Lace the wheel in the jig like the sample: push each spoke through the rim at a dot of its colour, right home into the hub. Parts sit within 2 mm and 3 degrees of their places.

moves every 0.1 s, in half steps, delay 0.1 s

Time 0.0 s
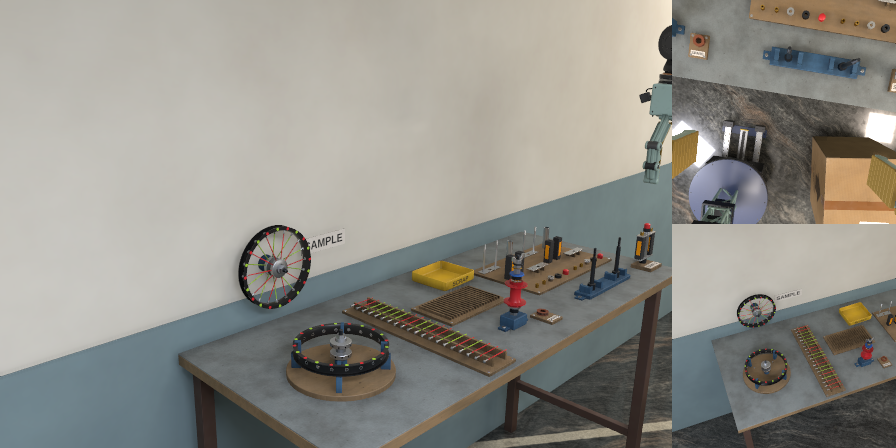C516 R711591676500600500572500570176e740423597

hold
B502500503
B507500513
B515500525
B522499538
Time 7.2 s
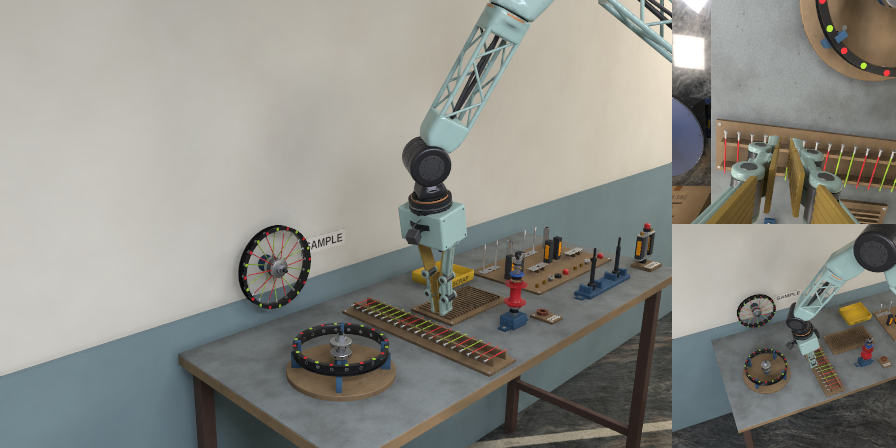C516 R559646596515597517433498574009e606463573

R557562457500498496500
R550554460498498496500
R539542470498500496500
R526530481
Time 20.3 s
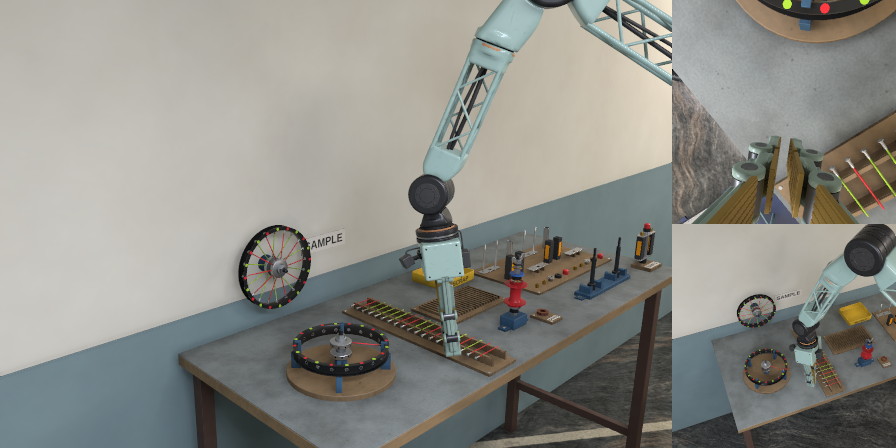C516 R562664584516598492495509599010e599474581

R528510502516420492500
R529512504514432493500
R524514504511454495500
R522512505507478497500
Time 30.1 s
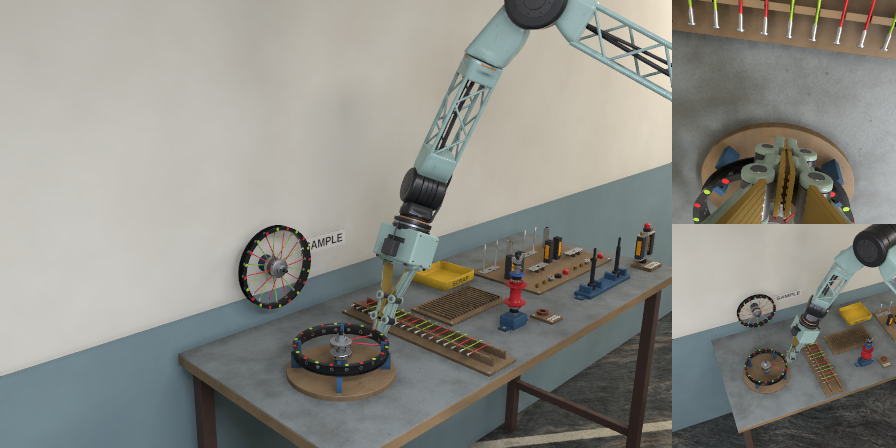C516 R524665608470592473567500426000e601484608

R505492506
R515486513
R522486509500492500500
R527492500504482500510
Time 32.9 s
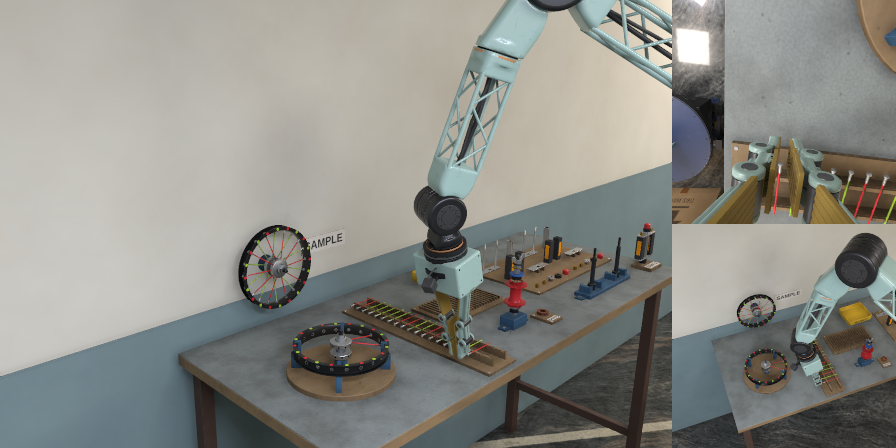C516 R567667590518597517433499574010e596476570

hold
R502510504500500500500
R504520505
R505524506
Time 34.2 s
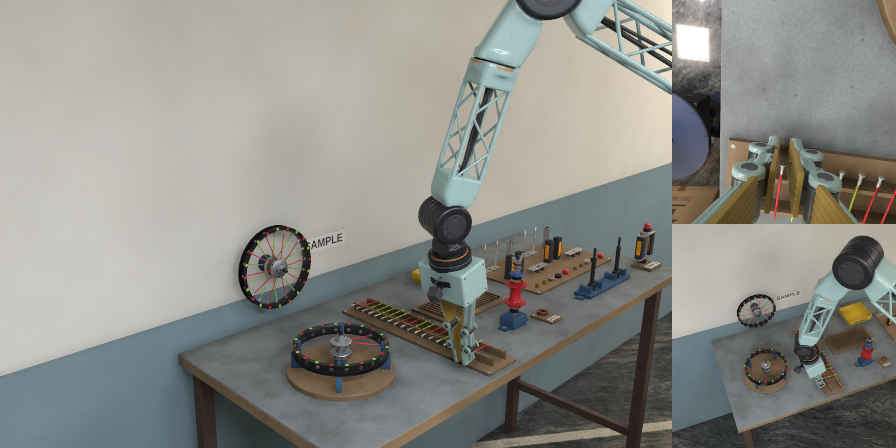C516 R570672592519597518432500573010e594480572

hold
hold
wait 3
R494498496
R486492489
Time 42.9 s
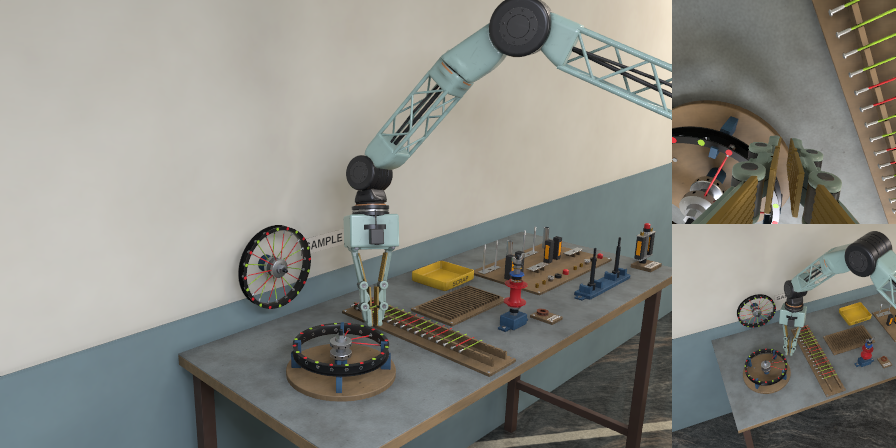C516 R522661617504596471596504527010e595497612

R559500465516416497500
R558500463513416496500
R556500460511414495500
R558500459508412494500
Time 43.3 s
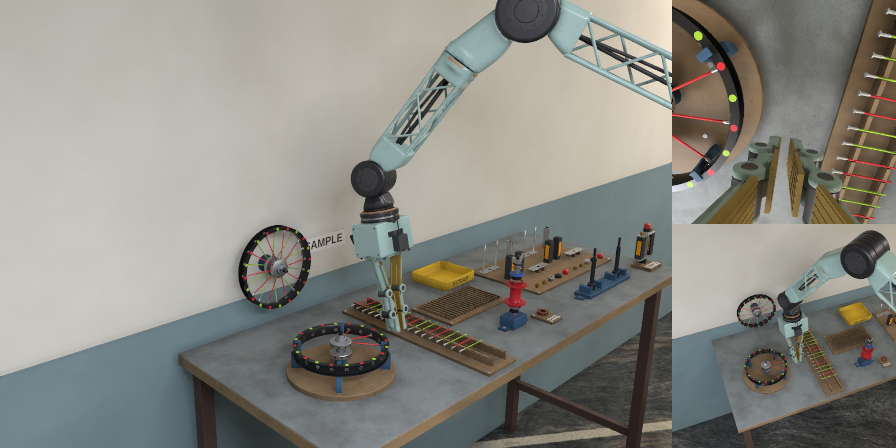C516 R534661609516598487563500578010e594490599

R557502457507412492500
R555504458505412491500
R556506460504412489500
R557510466501412488500
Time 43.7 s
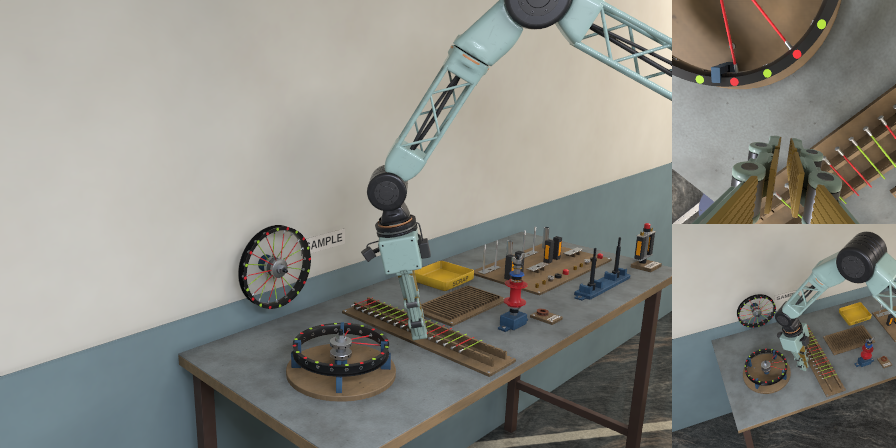C516 R547662601523597504502495600010e594484585

R554512469501414488500
R553516477498422487500
R549518481498434487500
R539518492500458491500
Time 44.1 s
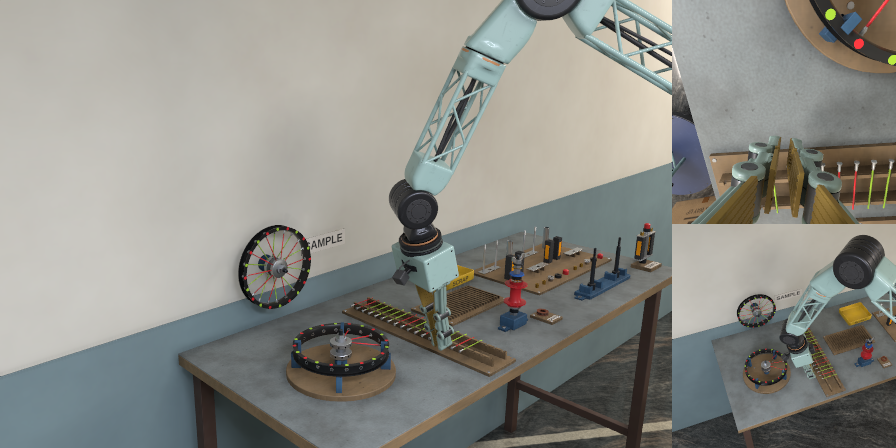C516 R558665595523596518444498583010e594480573

R530516497500480496500
R516510501
R505504502499500498500
hold
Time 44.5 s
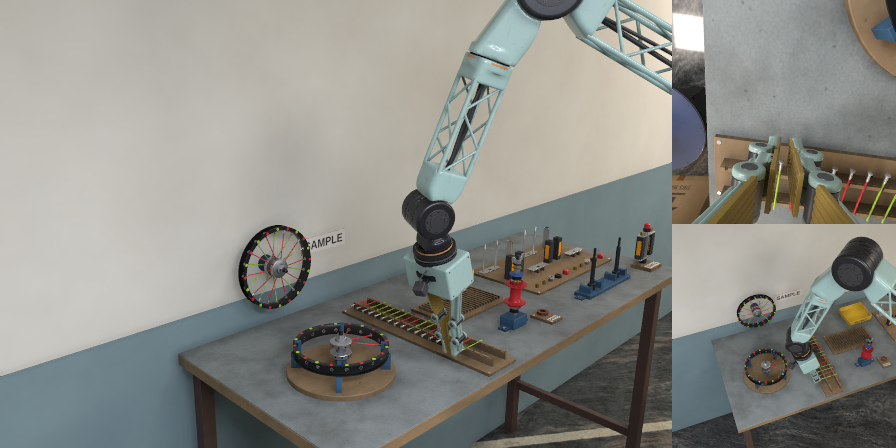C516 R564668594522595521432499573010e594480570

hold
R503510501
R504520503
R504524505
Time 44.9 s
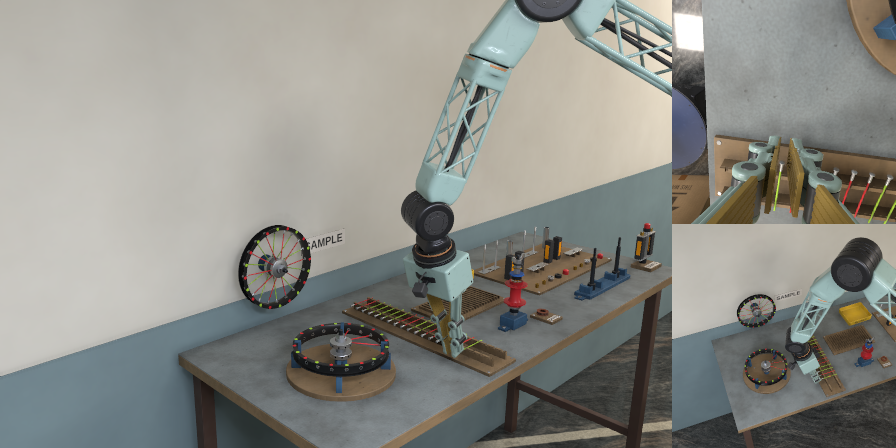C516 R564669594523595521432500573010e593481571

R504518505
R505510506500500500500
R505504506
R504500505
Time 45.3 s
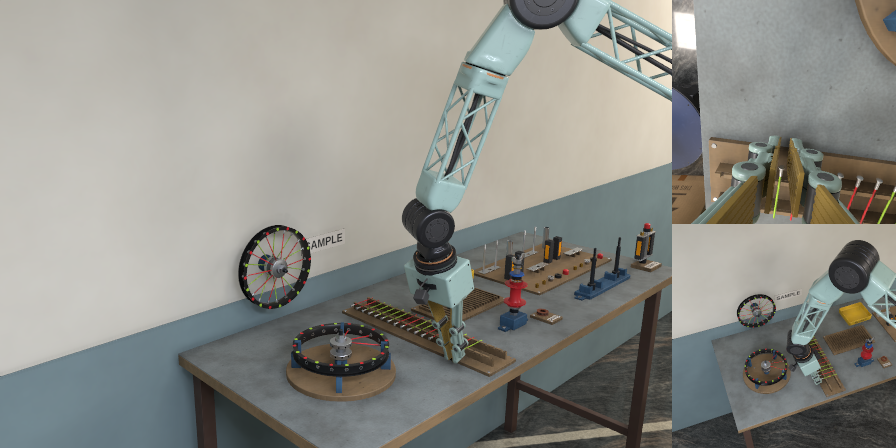C516 R565673596523595521432500573010e592484572

hold
R503500501
R503500501500500500490
R500500500
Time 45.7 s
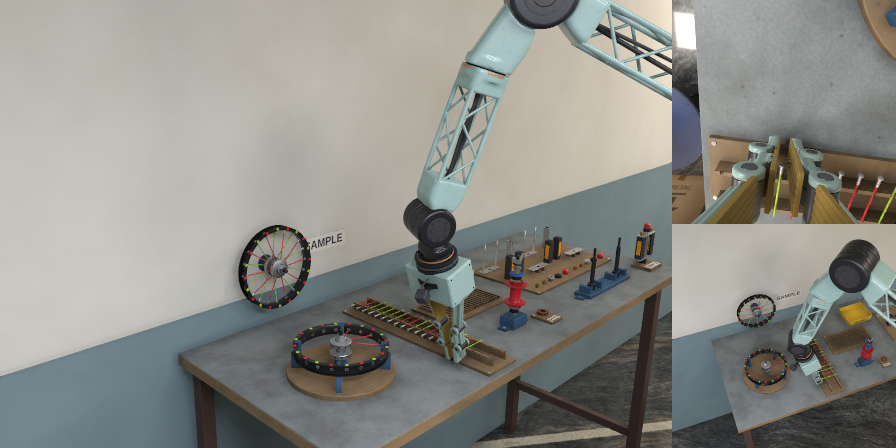C516 R566673596523595521432500573010e592483572

hold
hold
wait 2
R496496495
R489492487
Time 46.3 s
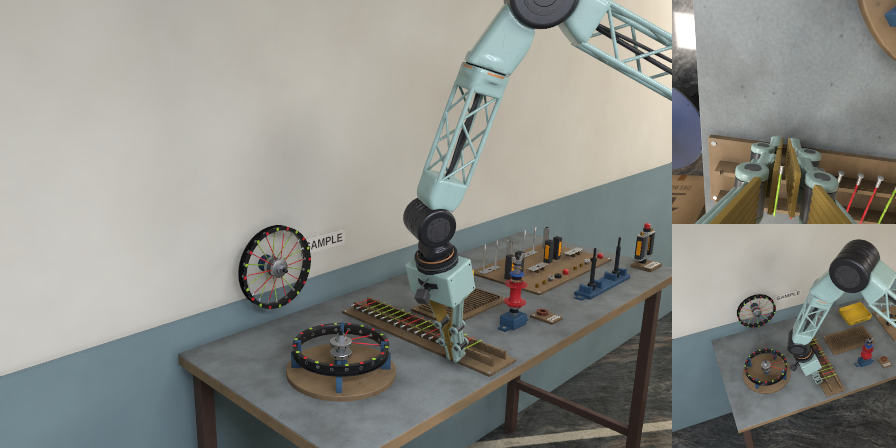C516 R565672596523595521432500573005e592483572

R479478479
R468464480502502504500
R450462502504510509500
R432472533505516515500
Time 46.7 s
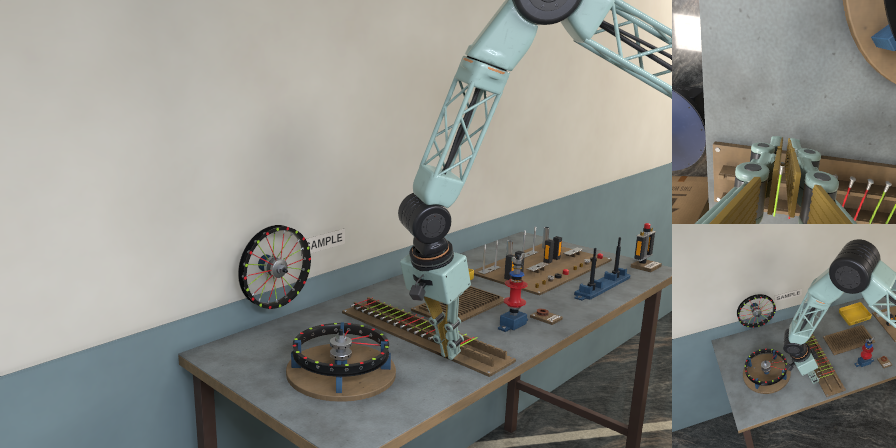C516 R561668592522595522432499574005e593481569

R413482560504522518500
R401482572506528522500
R393484578506530522500
R387488579503530521500
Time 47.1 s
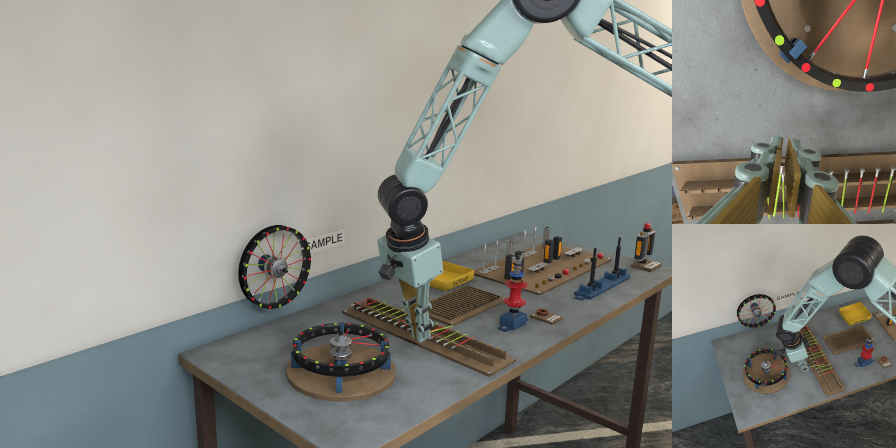C516 R544662603515596522447490584005e594481575

R383488574502528519500
R377490568501528520500
R370490554501528520500
R366492540499528521500
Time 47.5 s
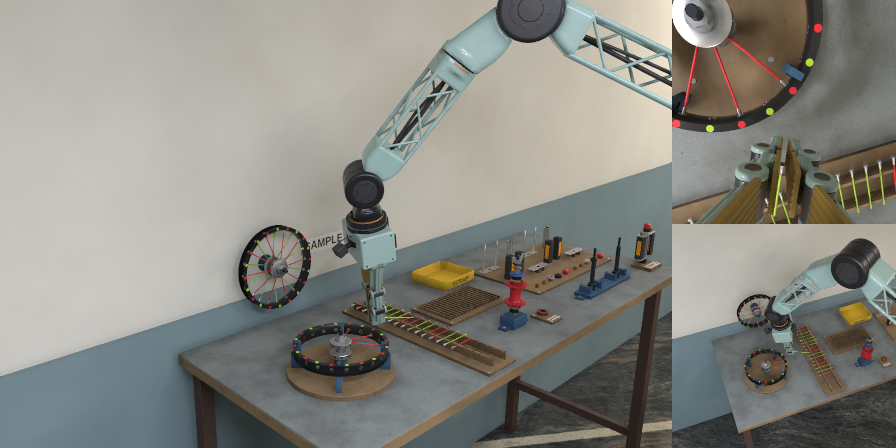C516 R519659619510598519468485594005e590491585

R363492520499526521500
R362492504496524520500
R362494489494524520500
R365494478493524521500
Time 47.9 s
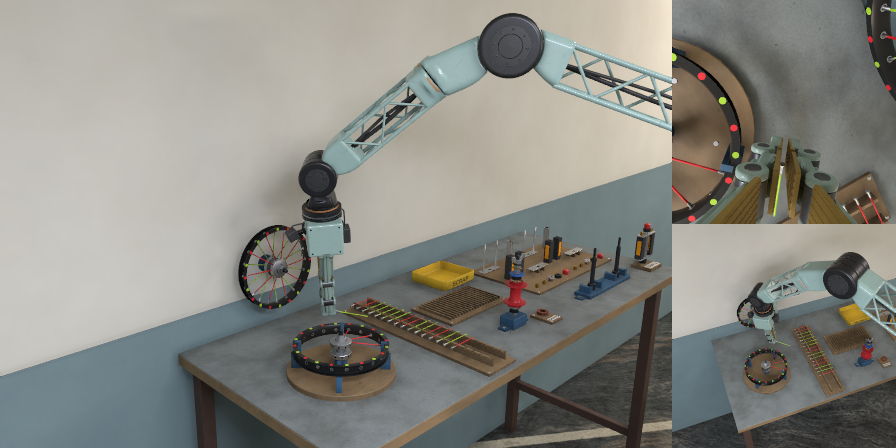C516 R490657624504599515490486598005e583509589

R374494465493522521500
R386494453492522520500
R404496440489520519500
R423496433488518517500
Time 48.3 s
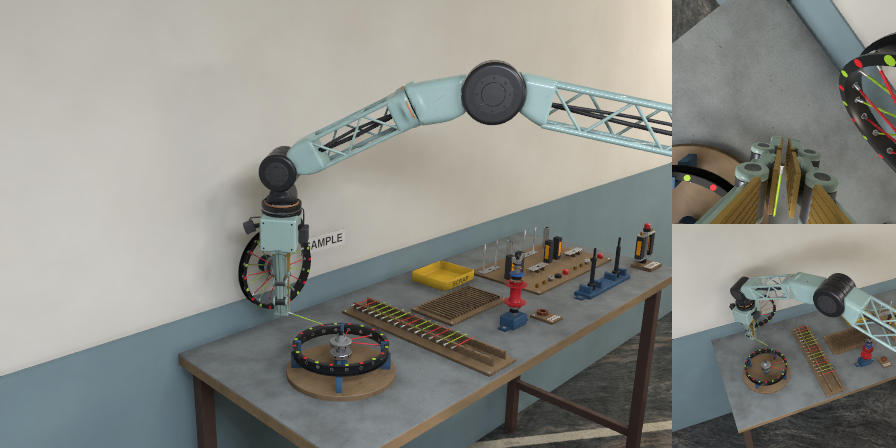C516 R463655617496600509509492599005e576531587

R449496427490512511500
R471496427493506503500
R491498440494502496500
R502498459497500493500
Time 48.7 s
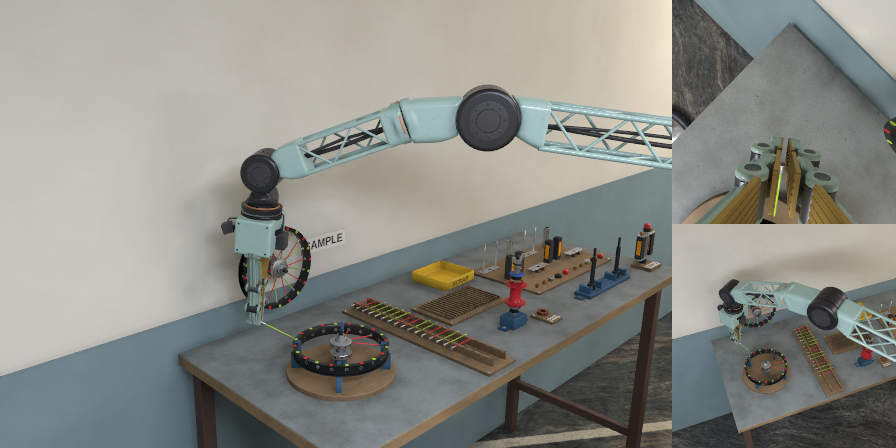C516 R452654602490599503520499598005e573540581

R503502479497500495500
hold
R500502500497500499500
R500498500
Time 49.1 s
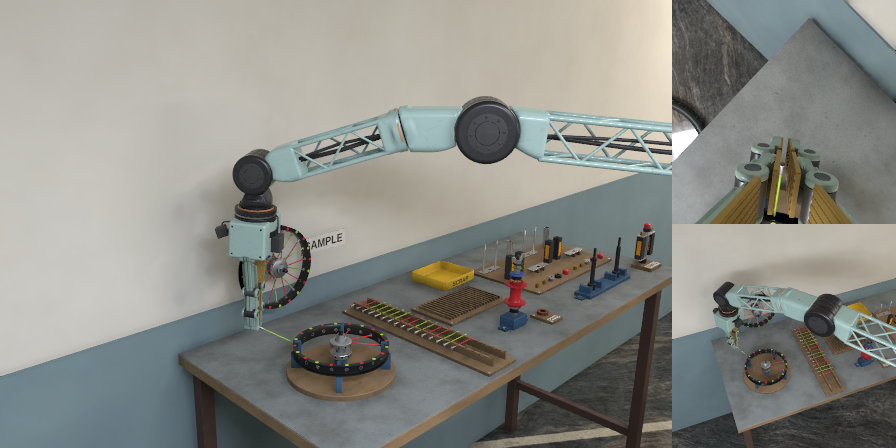C516 R452654596493600502520499598005e572545578

hold
hold
hold
R502502499
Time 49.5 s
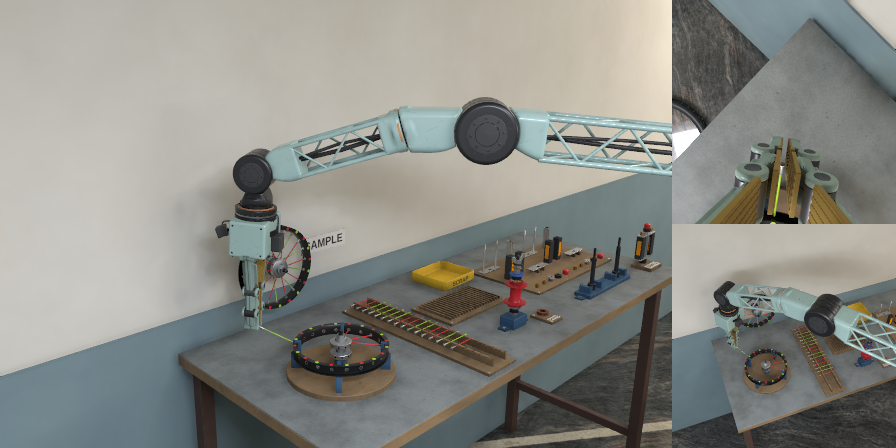C516 R452653596493600501520500598005e572546578

R508506498501500497500
R513508498499500494500
R518514496498500492500
R527518496497500490500
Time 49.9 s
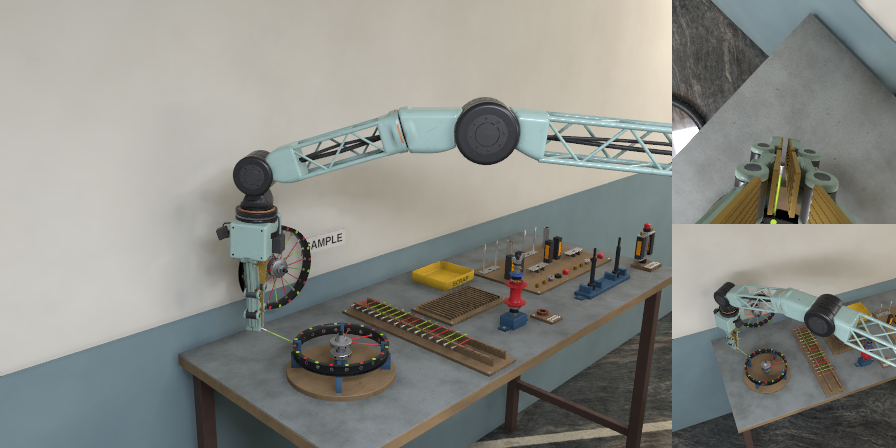C516 R453654596495600501520500598005e572547578

R532522493498500487500
R539522492498500486500
R540524492497500484500
R539516492497500484500
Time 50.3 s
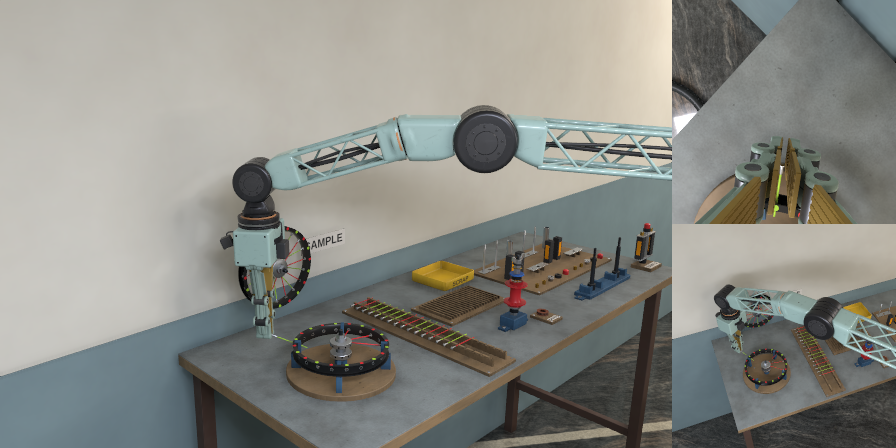C516 R460659595503600500520500598005e572550578

R537514493498500486500
R535512494498500487500
R524506495498500492500
R516506497497500493500
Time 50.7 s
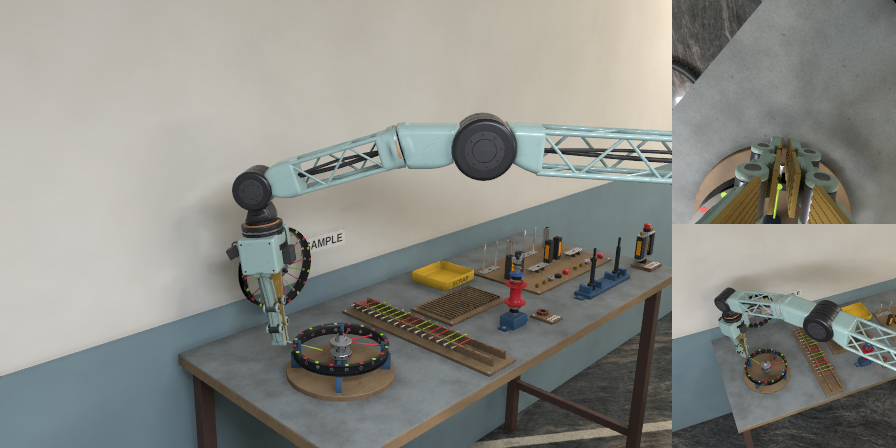C516 R467662593512599498520500598005e571553578

R513504498
R513504498
R508498498
R506500499502500499500
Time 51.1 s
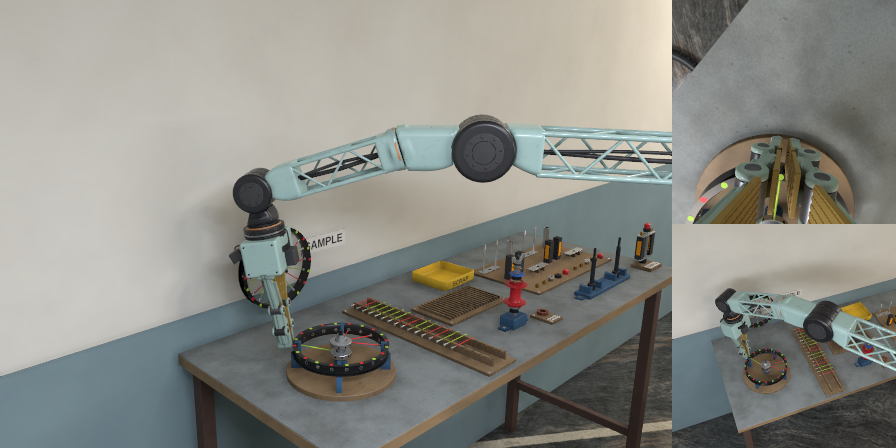C516 R470663593515599496520501598005e571554579

hold
hold
R500500500
R494500501
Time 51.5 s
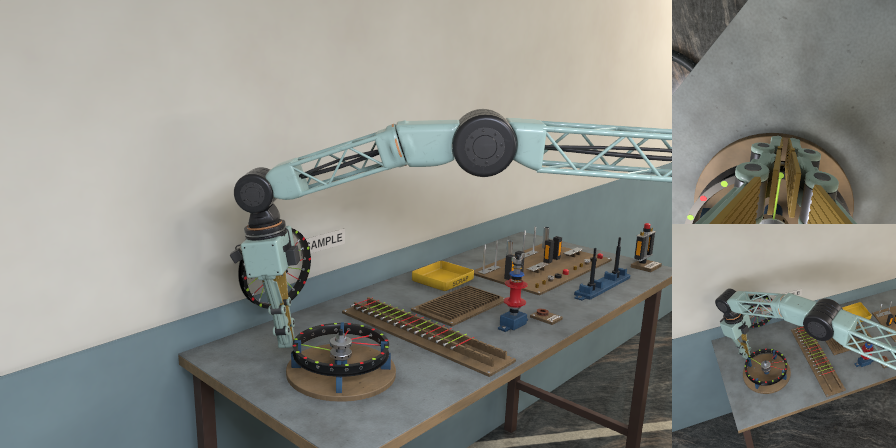C516 R470663593515599497520500598005e571552578

R484498503499500503500
R479494503501500506500
R474490506503500510500
R468490507503500512500
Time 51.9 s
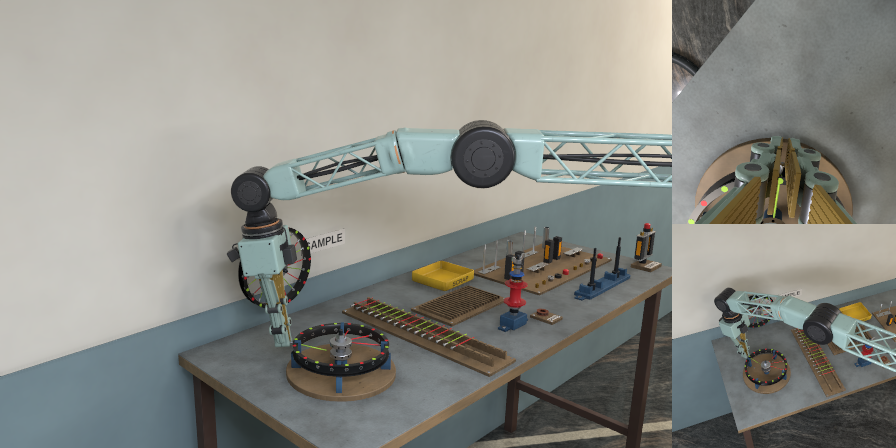C516 R468662593514599497520500598005e571557579

R470490506503500510500
R475490503501500511500
R484494503
R492490502
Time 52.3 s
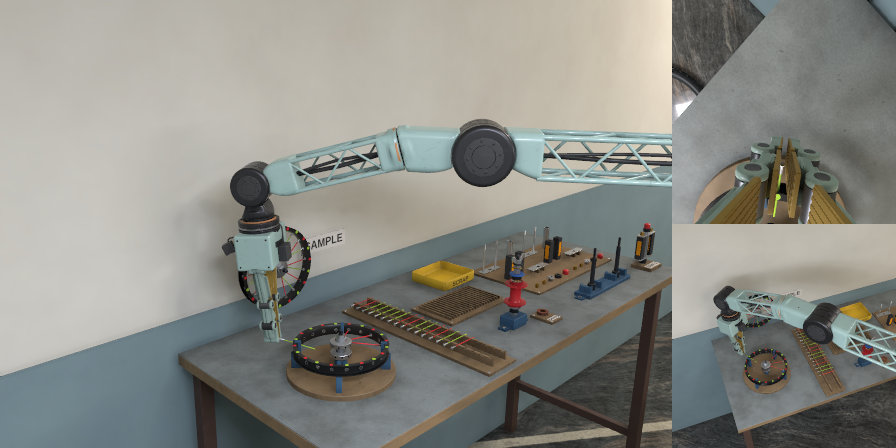C516 R462660594507600499520500598005e571555578

R496496500501500502500
R500498500
R502502499
R506506499499500498500
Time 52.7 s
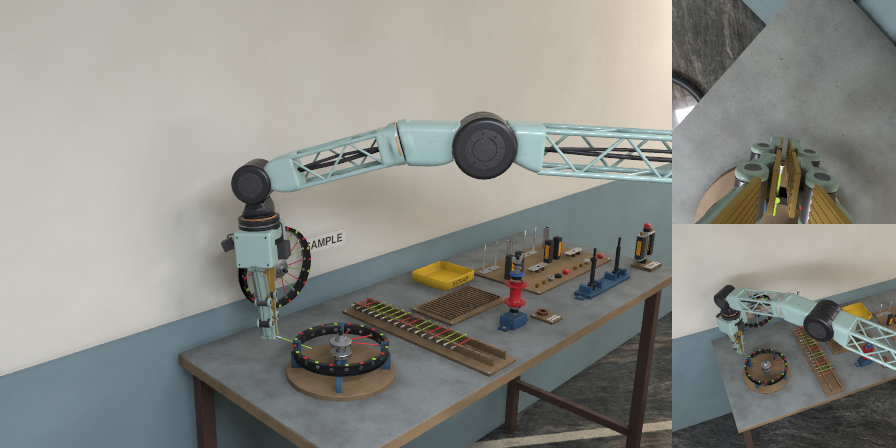C516 R461659595505600499520500598005e571553578

R514508498499500494500
R524512495498500492500
R530514494497500490500
R530508494497500490500
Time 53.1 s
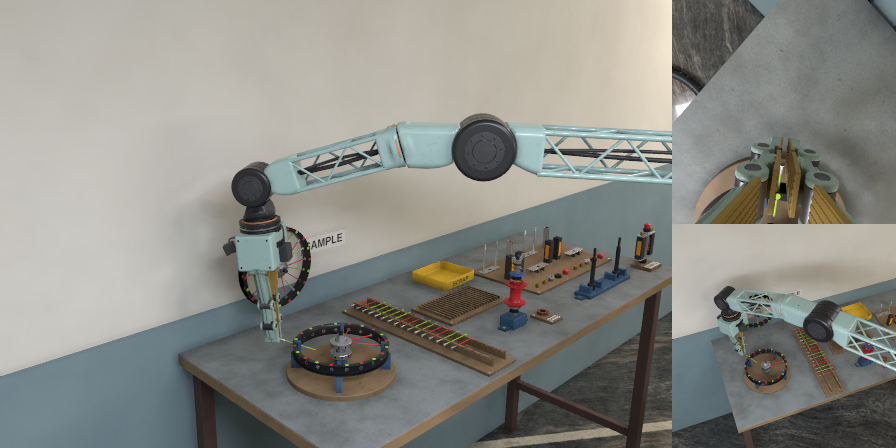C516 R464661594508600498520500598005e571553578

R524508495497500490500
R519506498498500492500
R511502499
R508502498
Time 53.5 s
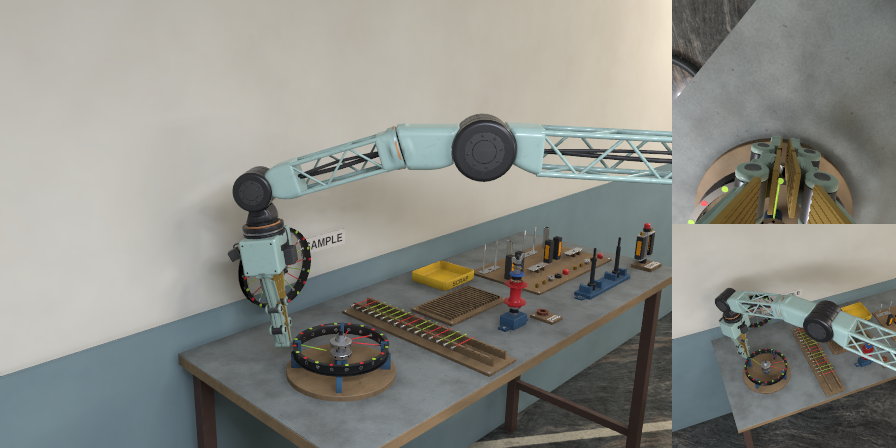C516 R469662593514599497520500598005e571554579

R508500498501500497500
R508502498
R506502499
R506500499
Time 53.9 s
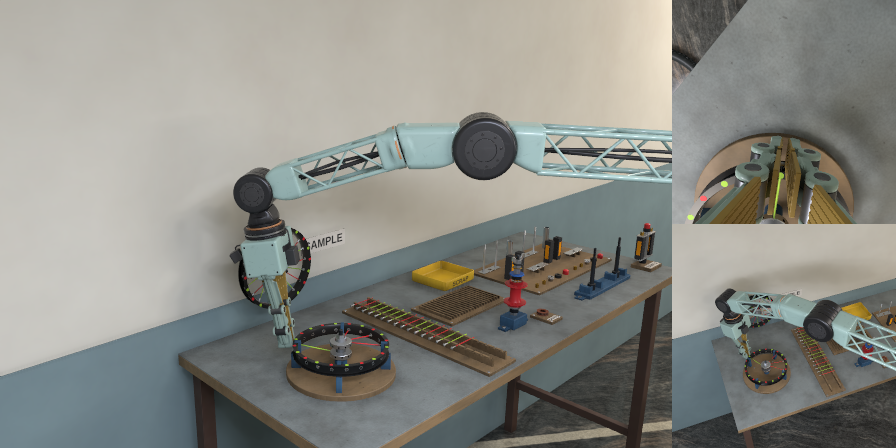C516 R470663593515599497520500598005e571553578

hold
hold
R500500500
R492500502
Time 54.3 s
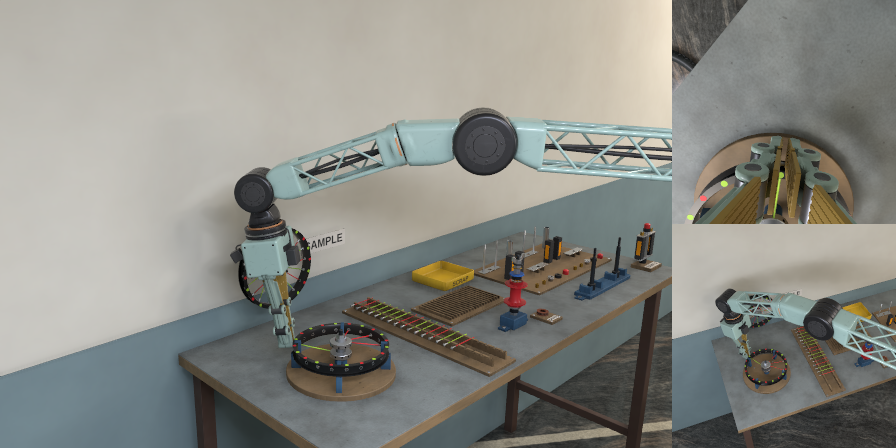C516 R470663593515599497520500598005e571551578

R484498503499500503500
R479496503501500506500
R474490506503500510500
R468490507503500512500
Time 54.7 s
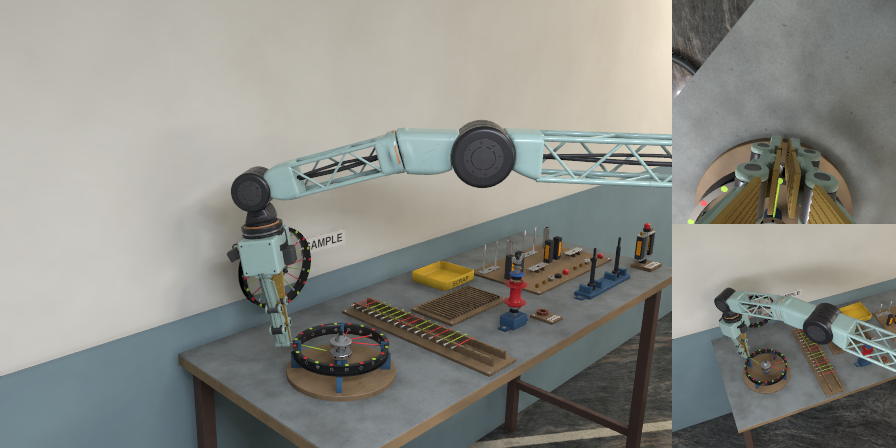C516 R468662593514599497520500598005e571557579

R470488506501500511500
R475488503501500511500
R484494503
R492498502502500504500
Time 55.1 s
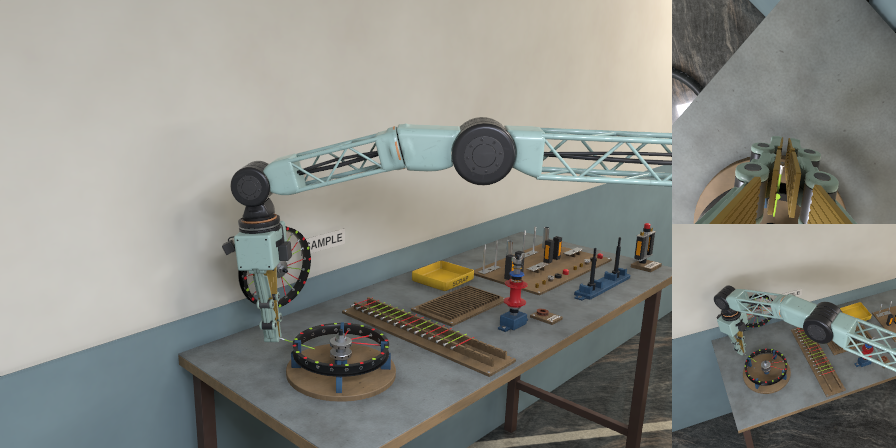C516 R462660594507600498520500598005e571555579

R494502501
hold
R502500499
R506500499
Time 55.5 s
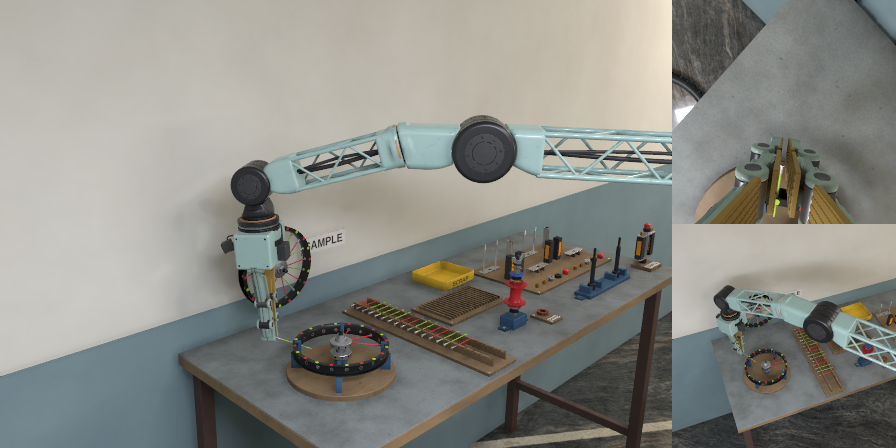C516 R461660595506600499520500598005e571555578

R516504497498500496500
R524510495498500492500
R529514495497500488500
R530510494498500487500
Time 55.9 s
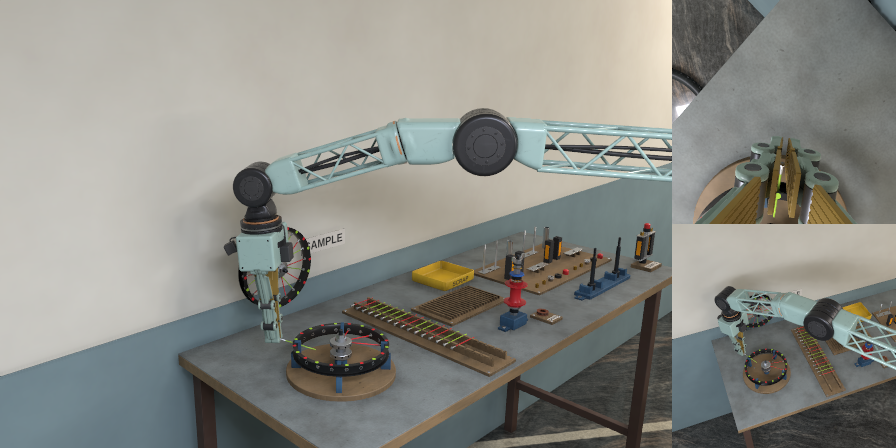C516 R464661594508600498520500598005e571551578

R525508497497500490500
R518506496498500492500
R513504498
R508502498
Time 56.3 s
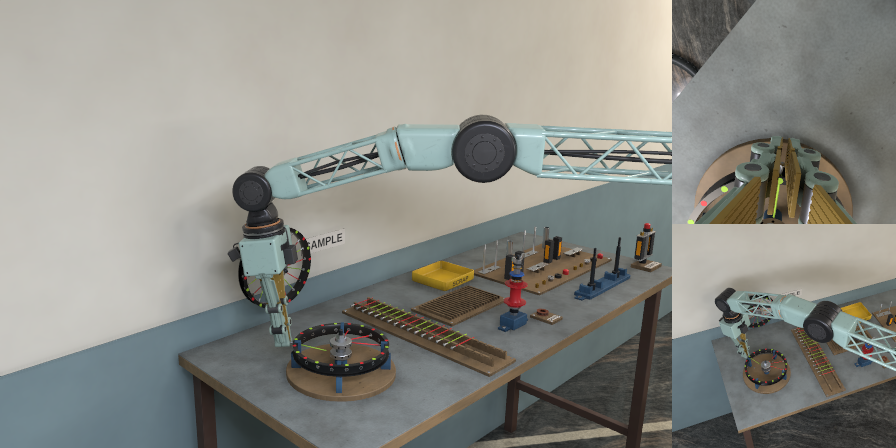C516 R469662593514599497520500598005e571555579

R506498499
R506500499
R508502498
R506500499
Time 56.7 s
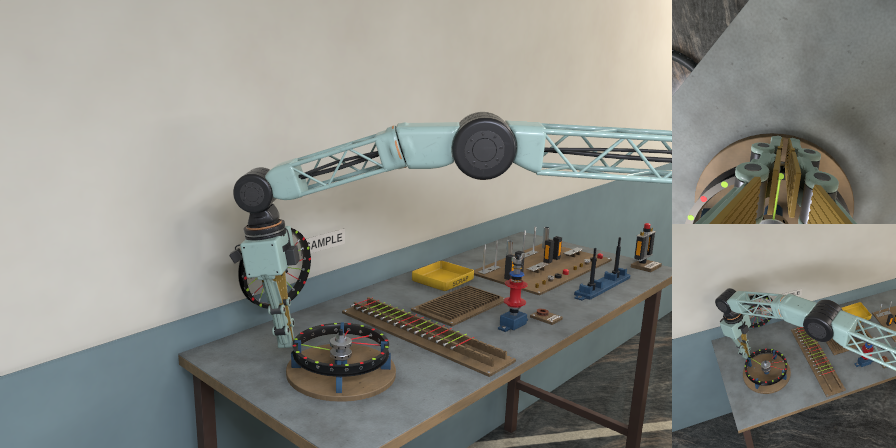C516 R470663593515599497520500598005e571552579

hold
hold
hold
R500502500
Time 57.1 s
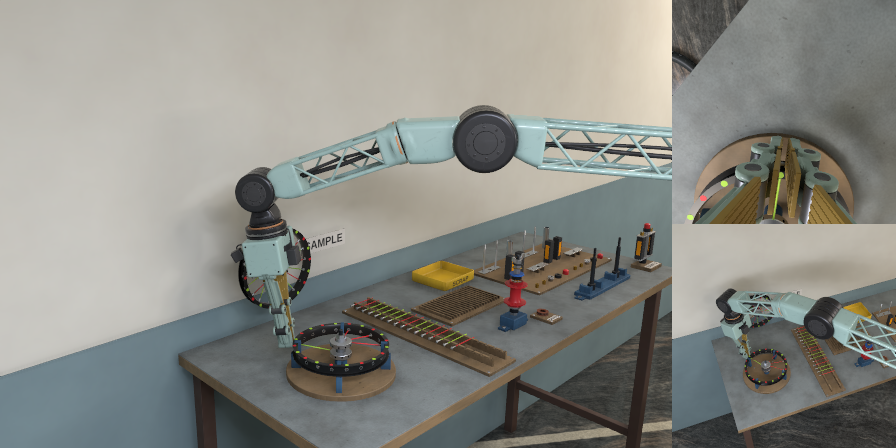C516 R470663593514599497520500598005e572550579

R494500501
R486498502501500502500
R484496503502500504500
R479494503501500506500
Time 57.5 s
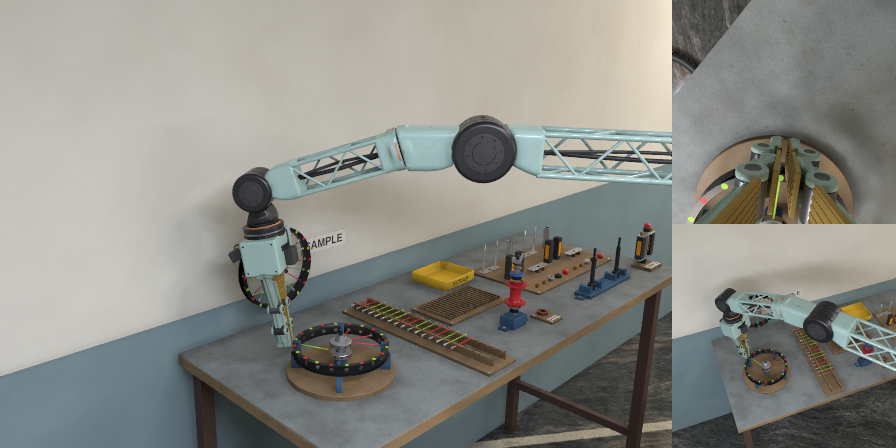C516 R469663593515599497520500598005e571555579

R478494504502500508500
R478492504502500508500
R479490503502500508500
R484492503501500506500
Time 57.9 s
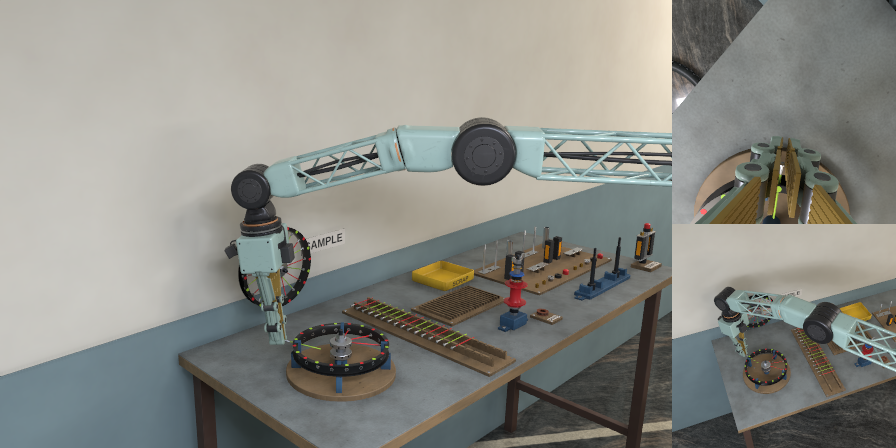C516 R465661594510599498520500598005e571556579

R488492503
R492496502
R497500499501500502500
R500498500
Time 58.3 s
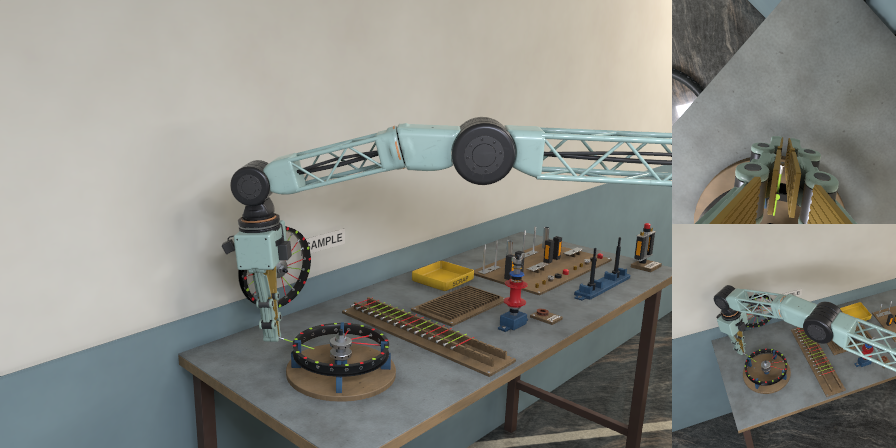C516 R462660594507600498520500598005e571556579

hold
hold
hold
R502502499499500498500
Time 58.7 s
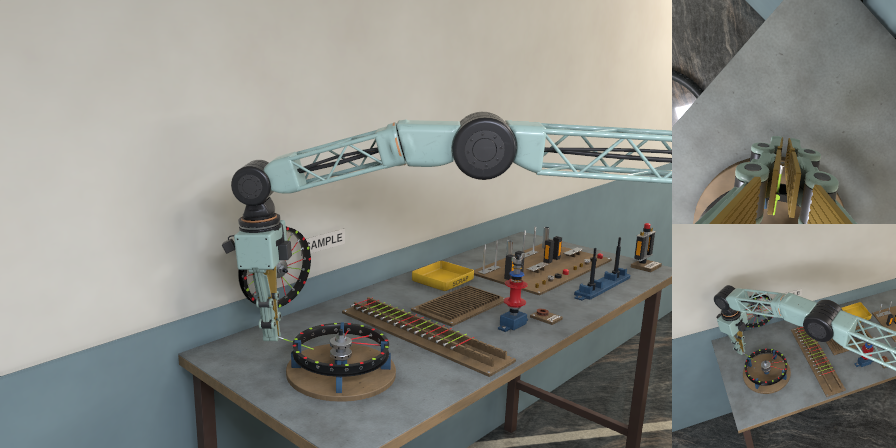C516 R462659594507600499520500598005e571553578

R504506498498498496500
R508508498499498494500
R512506497
R514508498499500494500
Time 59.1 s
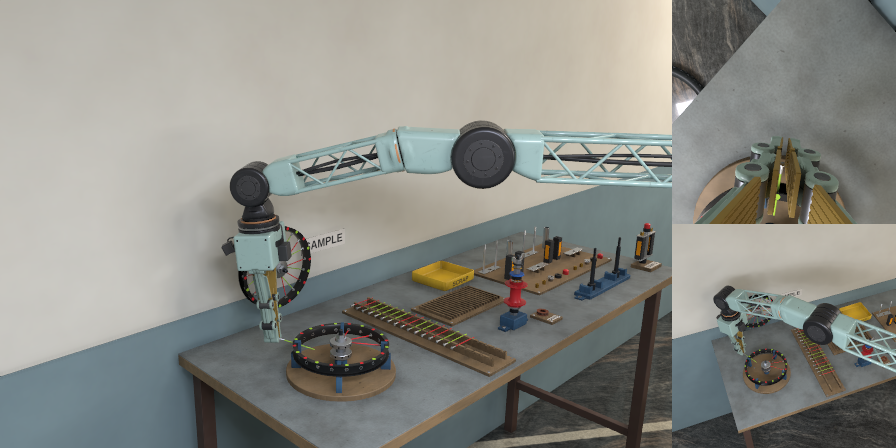C516 R463660594509600498519500598005e571559579

R514504498
R516510497499500494500
R518500496499500494500
R513506498
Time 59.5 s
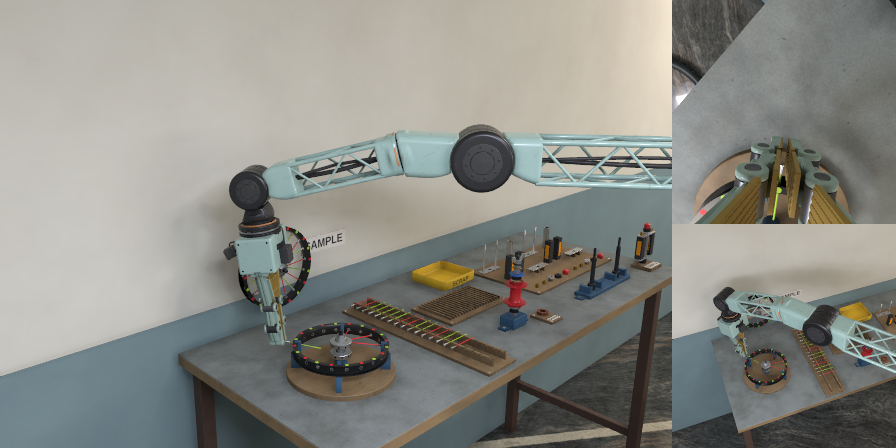C516 R466661594512599498519500598005e571560578

R514504498499500494500
R511500499
R508506498498500496500
R510500497
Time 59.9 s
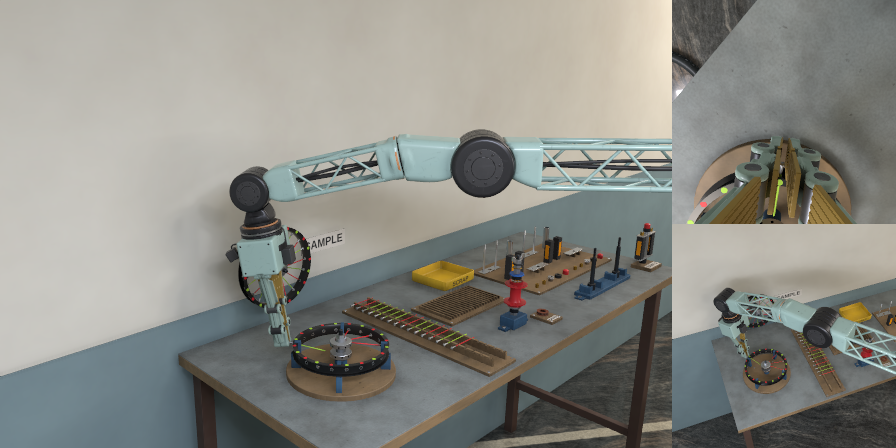C516 R468663593515599497519500598005e571561578

R506502499499500498500
R506500499
hold
hold
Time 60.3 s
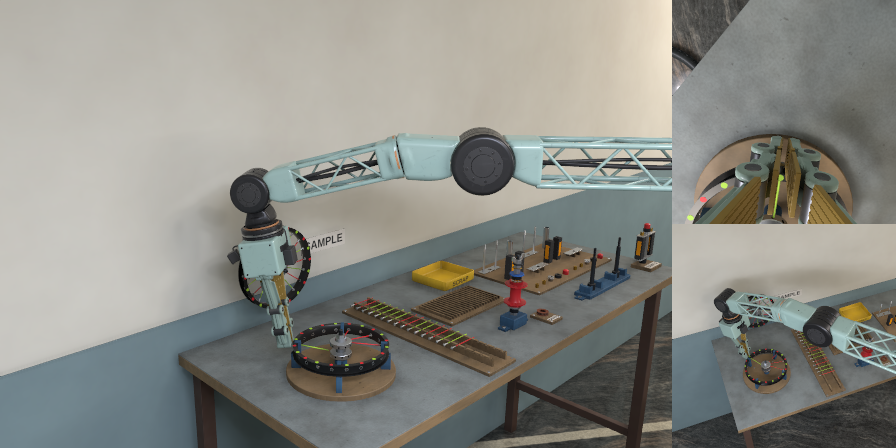C516 R470663593517599497519500598005e571560578

hold
hold
R501498497
hold
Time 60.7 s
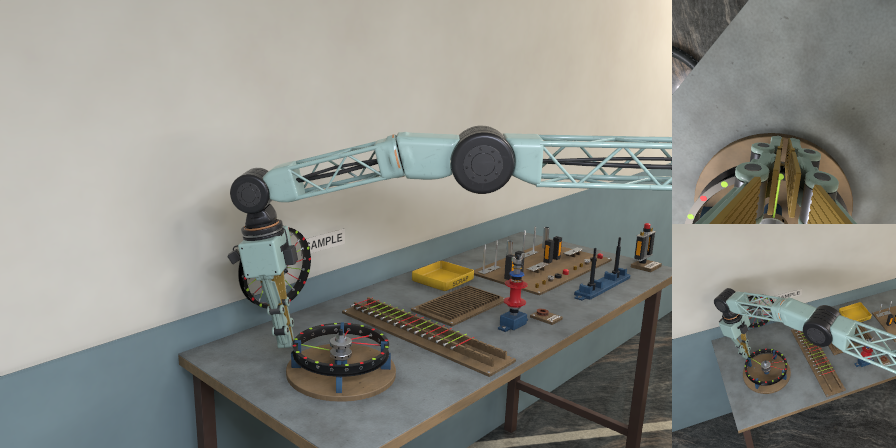C516 R470663593517599497519500598005e571560578

R500498500
hold
hold
hold
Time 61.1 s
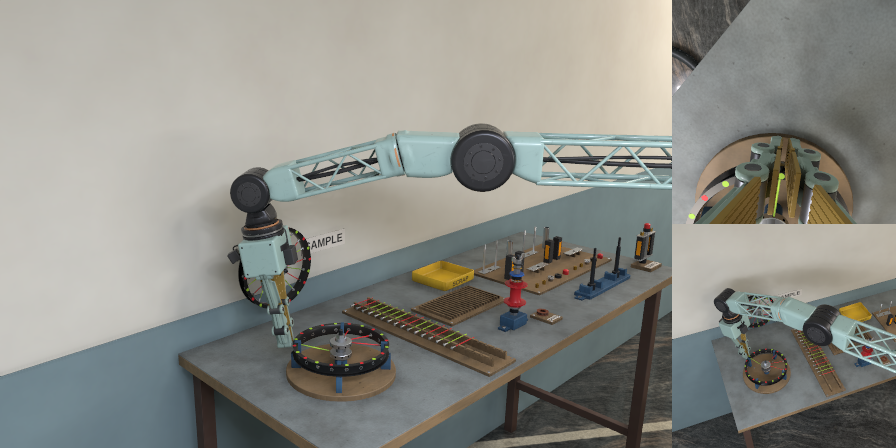C516 R470662593517599497519500598005e571559578

hold
R502500499
hold
R502498499
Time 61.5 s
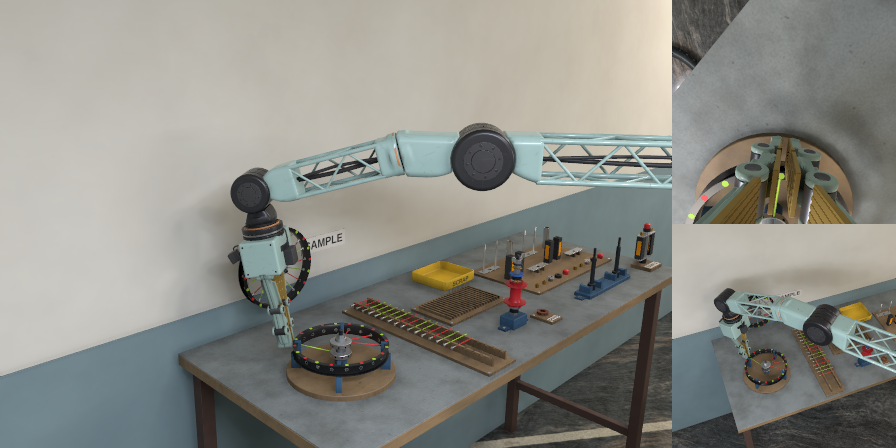C516 R470663593517599497519500598005e571558578

hold
hold
R503500501
R504500500
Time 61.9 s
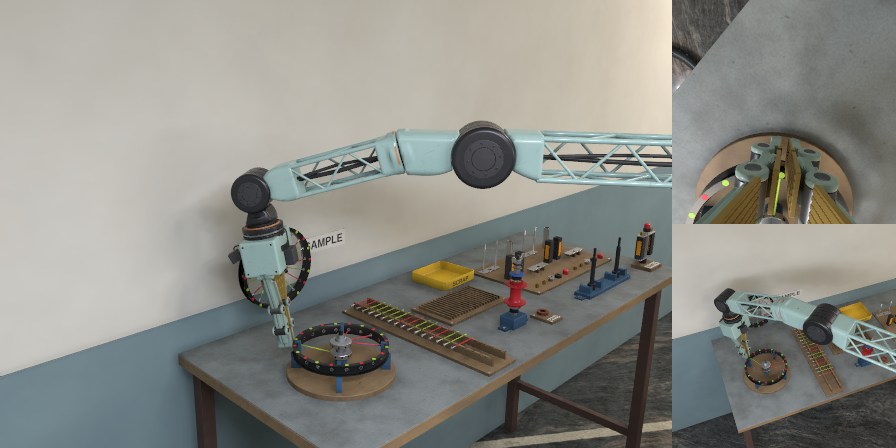C516 R470663592517599497519500598005e571557578

R504500500
R504502498
hold
hold
